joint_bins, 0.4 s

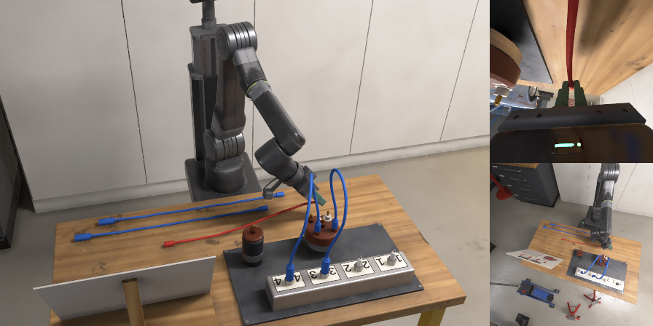R joints -13 21 86 43 66 76, 495 195 70, 5 65 -75, -97 -13 -18, 10. Torso joints 233. Base. Camera 1556 -281 1043, -78 19 -59, 23 97 0

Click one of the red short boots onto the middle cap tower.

99 114 123 45 103 125 0 128 128 128 128
